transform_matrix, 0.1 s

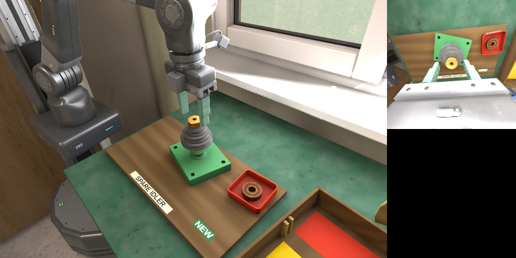R 647 60 161, 0 0 -100, 99 -14 0, 60. Camera 983 -280 482, -57 56 -60, 75 66 -9
matrix: 0.141 0.990 0.001 0.647 0.990 -0.141 -0.001 0.060 -0.001 0.001 -1.000 0.161; gripper: 0.060

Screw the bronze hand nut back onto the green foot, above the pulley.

matrix: 0.140 0.990 0.001 0.648 0.990 -0.140 -0.001 0.060 0.000 0.001 -1.000 0.197; gripper: 0.100
